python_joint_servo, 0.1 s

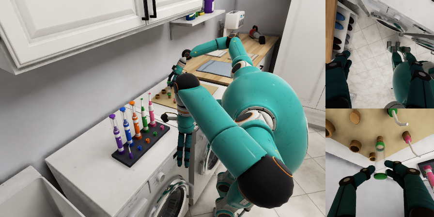R joints 53 105 -52 103 -64 41 64, 498 -436 127, 50 29 -82, -53 85 -2, 21, tips 0 -19 146, 12 18 147, -12 20 146. L joints 69 112 -20 136 -50 100 -34, 246 312 277, 0 1 -100, 0 -100 -1, 126, tips 0 75 145, 12 -74 147, -12 -74 147. Torso joints 466. Base. Camera 161 804 772, 26 -79 -55, -96 -26 -7
right.servo_j([0.918, 1.831, -0.910, 1.793, -1.111, 0.713, 1.122])
right.gripper.move(0.021)
right.move_thumb(0.000, -0.019, 0.146)
right.move_index(0.012, 0.018, 0.147)
right.move_middle(-0.012, 0.020, 0.146)
left.servo_j([1.206, 1.952, -0.342, 2.370, -0.865, 1.743, -0.596])
left.gripper.move(0.126)
left.move_thumb(0.000, 0.075, 0.145)
left.move_index(0.012, -0.074, 0.147)
left.move_middle(-0.012, -0.074, 0.147)
torso.move(0.466)
base.move(0.000, 0.000, 0.000)

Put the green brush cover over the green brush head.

right.servo_j([0.925, 1.839, -0.903, 1.799, -1.110, 0.724, 1.130])
right.gripper.move(0.006)
right.move_thumb(0.000, -0.012, 0.143)
right.move_index(0.012, 0.013, 0.146)
right.move_middle(-0.012, 0.015, 0.145)
left.servo_j([1.206, 1.954, -0.342, 2.370, -0.865, 1.742, -0.598])
